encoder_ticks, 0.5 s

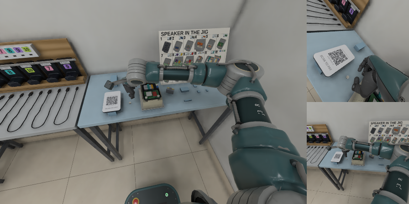R joints 88 31 -90 107 56 -68 60, 553 33 68, 0 1 -100, 93 37 0, 9, tips 18 30 106, 18 64 108, 7 44 74, -10 41 66, -22 40 59. Torso joints 580. Base. Camera 130 -16 497, 63 -11 -77, -18 -98 0
3050,2404,1019,3266,2691,1272,2735,9,18,30,106,18,64,108,7,44,74,-10,41,66,-22,40,59,580,0,0,2048

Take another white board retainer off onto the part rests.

3111,2503,1023,3370,2711,1120,2932,9,18,30,106,18,64,108,7,44,74,-10,41,65,-21,39,60,572,0,0,2048
